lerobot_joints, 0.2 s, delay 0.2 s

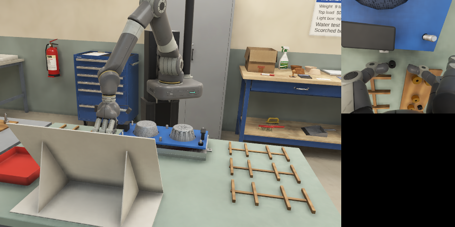R joints 42 34 -18 118 16 33 -57, 330 -408 26, 6 -4 -100, 86 -50 7, 44, tips 0 -35 157, 30 125 157, 0 32 160, -30 125 157. Torso joints 781. Base. Camera 1504 -611 549, -87 37 -32, 38 92 4
{"j1.pos": 41.9, "j2.pos": 33.6, "j3.pos": -18.2, "j4.pos": 117.7, "j5.pos": 16.4, "j6.pos": 33.1, "j7.pos": -56.9, "grip.pos": 29, "thumb_x.pos": 0.0, "thumb_y.pos": -34.9, "thumb_z.pos": 157.5, "index_x.pos": 30.3, "index_y.pos": 124.6, "index_z.pos": 157.0, "middle_x.pos": 0.0, "middle_y.pos": 32.4, "middle_z.pos": 159.9, "ring_x.pos": -30.3, "ring_y.pos": 124.5, "ring_z.pos": 157.1, "t1.pos": 780.8, "forward.pos": 0.0, "left.pos": 0.0, "turn_left.pos": 0.0}

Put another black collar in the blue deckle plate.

{"j1.pos": 42.8, "j2.pos": 30.7, "j3.pos": -18.7, "j4.pos": 119.0, "j5.pos": 12.6, "j6.pos": 35.5, "j7.pos": -61.0, "grip.pos": 29, "thumb_x.pos": 0.0, "thumb_y.pos": -35.1, "thumb_z.pos": 157.5, "index_x.pos": 30.3, "index_y.pos": 125.2, "index_z.pos": 157.1, "middle_x.pos": 0.0, "middle_y.pos": 32.4, "middle_z.pos": 160.2, "ring_x.pos": -30.3, "ring_y.pos": 124.7, "ring_z.pos": 157.5, "t1.pos": 780.7, "forward.pos": -0.1, "left.pos": 0.0, "turn_left.pos": 0.0}
